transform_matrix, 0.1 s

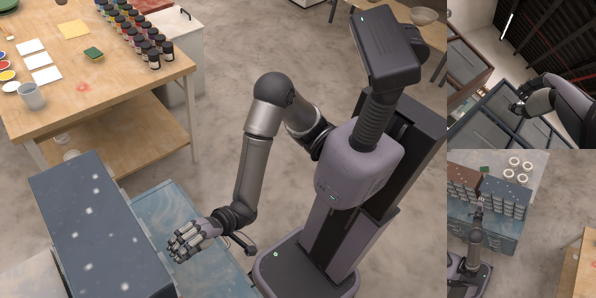R 582 -17 1167, 97 10 -24, 24 3 97, 19, tips 13 24 105, 18 55 105, 3 55 105, -10 56 102. Camera 674 268 1848, -37 -53 -76, -82 57 0
matrix: -0.106 0.240 0.965 0.582 0.994 0.025 0.102 -0.017 0.000 0.970 -0.241 1.167; gripper: 0.019; thumb: 0.013 0.024 0.105; index: 0.018 0.055 0.105; middle: 0.003 0.055 0.105; ring: -0.010 0.056 0.102

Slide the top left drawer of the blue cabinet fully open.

matrix: -0.106 0.240 0.965 0.597 0.994 0.026 0.103 -0.018 0.000 0.971 -0.241 1.166; middle: 0.003 0.055 0.106
